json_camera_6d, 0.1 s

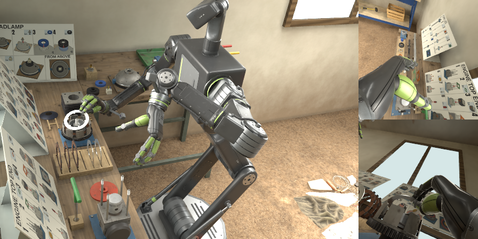R -424 -37 1832, -55 48 -69, 10 -78 -62, 0, tips 15 41 124, 24 53 125, 7 54 125, -10 43 56, -22 42 51. L -146 72 1191, -81 58 5, -50 -75 43, 96, tips 15 12 123, 21 -106 124, 4 -106 125, -13 -107 122, -28 -104 102. Base. Camera 1186, 14 -81 -57
{"right": {"position": [-0.424, -0.037, 1.832], "rotation": [0.830, 0.411, -0.377, 0.103, -0.778, -0.620], "gripper": 0.000, "thumb": [0.015, 0.041, 0.124], "index": [0.024, 0.053, 0.125], "middle": [0.007, 0.054, 0.125], "ring": [-0.010, 0.043, 0.056], "little": [-0.022, 0.042, 0.051]}, "left": {"position": [-0.146, 0.072, 1.191], "rotation": [-0.288, -0.328, -0.900, -0.503, -0.747, 0.434], "gripper": 0.096, "thumb": [0.015, 0.012, 0.123], "index": [0.021, -0.106, 0.124], "middle": [0.004, -0.106, 0.125], "ring": [-0.013, -0.107, 0.122], "little": [-0.028, -0.104, 0.102]}, "base": [0.000, 0.000, 0.000]}

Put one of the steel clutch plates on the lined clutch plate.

{"right": {"position": [-0.425, -0.029, 1.838], "rotation": [0.827, 0.406, -0.389, 0.093, -0.781, -0.617], "gripper": 0.000, "thumb": [0.017, 0.053, 0.120], "index": [0.022, 0.045, 0.122], "middle": [0.006, 0.047, 0.121], "ring": [-0.010, 0.043, 0.056], "little": [-0.022, 0.042, 0.051]}, "left": {"position": [-0.146, 0.072, 1.191], "rotation": [-0.288, -0.328, -0.900, -0.503, -0.747, 0.434], "gripper": 0.096, "thumb": [0.015, 0.012, 0.123], "index": [0.021, -0.106, 0.124], "middle": [0.004, -0.106, 0.125], "ring": [-0.013, -0.107, 0.122], "little": [-0.028, -0.104, 0.102]}, "base": [0.000, 0.000, 0.000]}
